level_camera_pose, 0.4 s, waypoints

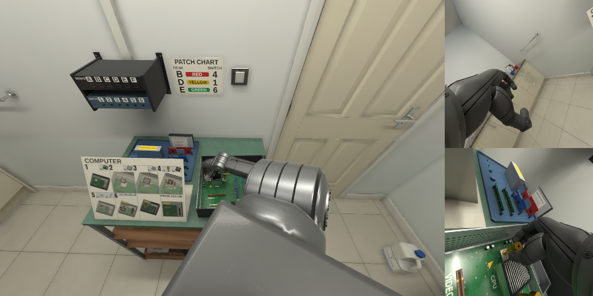R -72 693 489, -2 100 1, -64 -1 77, 18, tips 13 23 104, 20 54 105, 5 54 105, -8 34 48, -18 34 44. L -564 394 -104, -40 91 14, 71 40 -58, 28, tips 13 -11 91, 13 -67 92, 5 -36 62, -8 -34 55, -18 -33 50. Base. Head -60 46. Camera 773, 0 72 70, 100 0 0
R482673372498600501436499577018t500500500i500500500m500500500r500500500l500500500 L359599224460591514571540442028t500500500i500500500m500500500r500500500l500500500 B500500500 E500500

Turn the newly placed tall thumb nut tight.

R482673373499600499402499518021i500502500m500502500r500499505l500499503 L359599224460591513571540442029t499501500 E501500
